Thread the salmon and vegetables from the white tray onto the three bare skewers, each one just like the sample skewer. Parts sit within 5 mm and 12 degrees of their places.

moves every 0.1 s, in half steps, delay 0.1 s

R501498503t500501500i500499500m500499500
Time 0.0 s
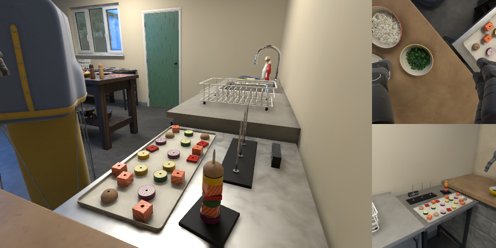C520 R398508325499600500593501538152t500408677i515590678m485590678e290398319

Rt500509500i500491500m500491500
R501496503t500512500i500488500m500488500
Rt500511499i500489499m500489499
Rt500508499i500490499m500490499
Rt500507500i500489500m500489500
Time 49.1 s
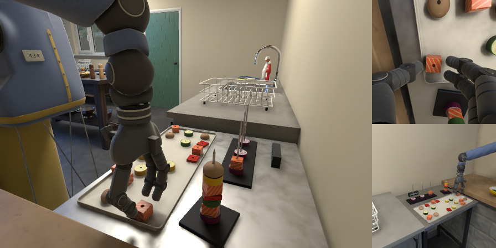C520 R476577333500600500547500588040t500468676i515531678m485530678e387450286

hold
hold
hold
hold
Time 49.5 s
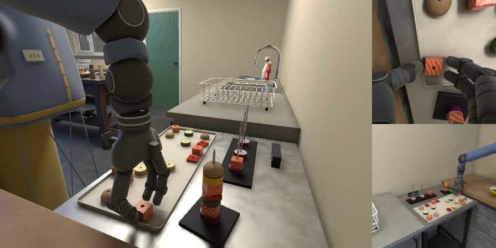C520 R476578333501600500547500588040t500468676i515531678m485530678e386451286

Rt500504500i500497500m500496500
Ri500496500m500495500
Rt500504500m500495500
Rt500504500i500496500m500495500
Rt500504500i500496500
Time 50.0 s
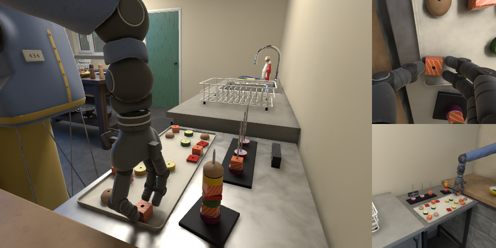C520 R476579333501600500547500588033t500472676i515528678m485526678e386451286

Rt500499500i500501500m500499500
Rt500502499i500499500m500498499
Rt500505498i500498499m500496498
R497494501i500497499
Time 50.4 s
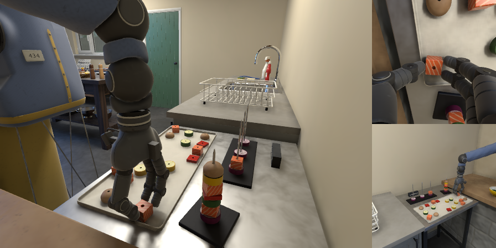C520 R476578333501600500547500588030t500473676i515526678m485524678e386451286

R497478503t500505499i500497499m500496499
R501454504e493480502
R511428512e500464511
R522412523500498500500e512456521
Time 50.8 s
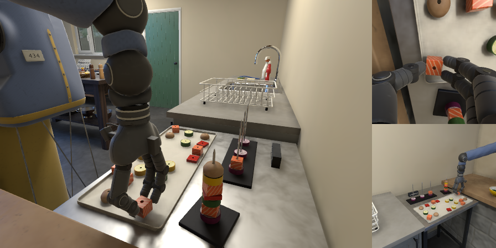C520 R476572333501600500547500588028t500474676i515525677m485524678e385446287

R542422543499496502500i500497500
R561440560499496502500
R575452569
R575460569500498500500e573480558
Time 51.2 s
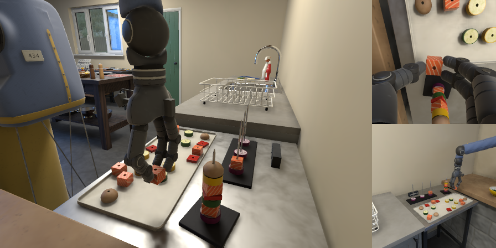C520 R485558341500600500545500589028t500474676i515525678m485524678e392440293

R575462571500496500500e572480562
R575460571500496500500e572484566
R574460573500496500500e571486570
R574462573e568488571
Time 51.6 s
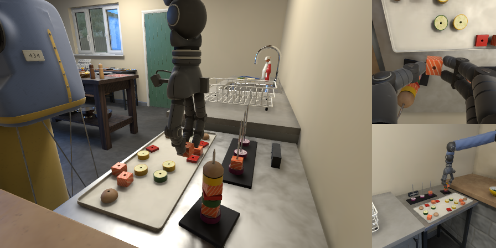C520 R501551356499600500543500590028t500474676i515525678m485524678e408435307

R575462571501496498500e565488574
R575462569
R575460571500496500500
R576462572e561480598
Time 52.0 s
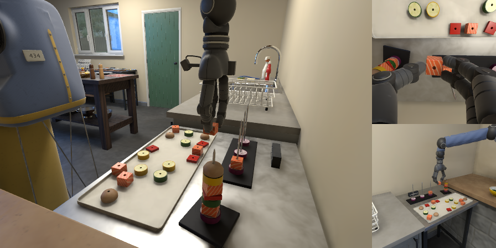C520 R520542373499600500541500591028t500474676i515525678m485524678e425430328

R576462574499496497500e555470607
R575460571499496497500e554482606
R571472568e556504600
R565488561501498498500e553516591
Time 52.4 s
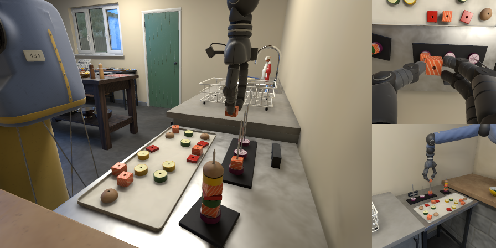C520 R535535387499600500538500592028t500474676i515525678m485524678e434426346

R551498548t500505499i500496499m500495499e543522570
R532502530499498497500
R512500515
hold
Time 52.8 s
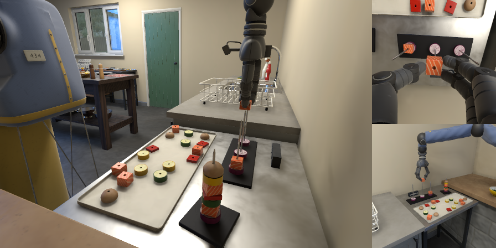C520 R546535397499600500537500593027t500474676i515525678m485524678e442428362

hold
hold
R499508502
R499518502
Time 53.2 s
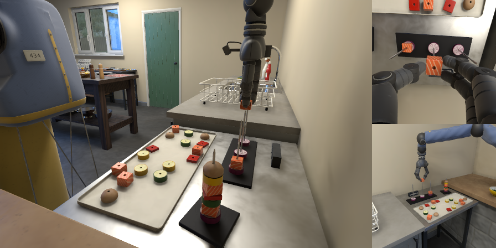C520 R546534398500600500537500593027t500474676i515525678m485524678e442428361

R499530502
R497540501
R497554503498500495500
R494562504494500487500
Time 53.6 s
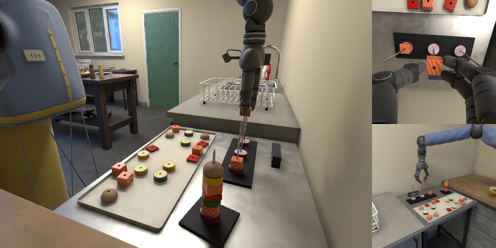C520 R546541397500600500537500593027t500474676i515525678m485524678e444432360

R492564504491500478500e492524457
R492564504488500468500
R492562506487500466500
R492562506487500466500
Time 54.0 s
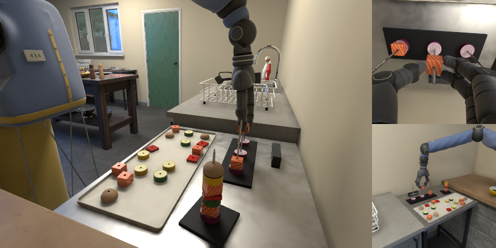C520 R546556397514599494537501593027t500475676i515525678m485524678e442436351

R494558504491500478500
R497552503497500490500e508530494
R499540504
R499526504
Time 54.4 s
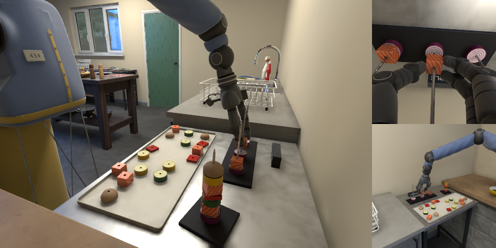C520 R546569398530595487537501593027t500475676i515525678m485524678e441442347

R497512501
hold
hold
hold
